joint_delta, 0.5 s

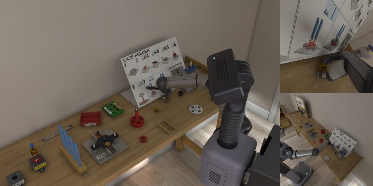R joints 102 55 58 71 -115 -74 99, 567 -437 16, 0 -1 -100, 25 -97 1, 24, tips 13 21 105, 20 58 105, 5 58 105, -8 34 54. Torso joints 721. Base. Camera -138 742 1079, 48 -64 -60, -81 -59 -3

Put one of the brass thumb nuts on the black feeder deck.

R546517524530500451463485t501511497i499494499m500494498r500500497 B500500500
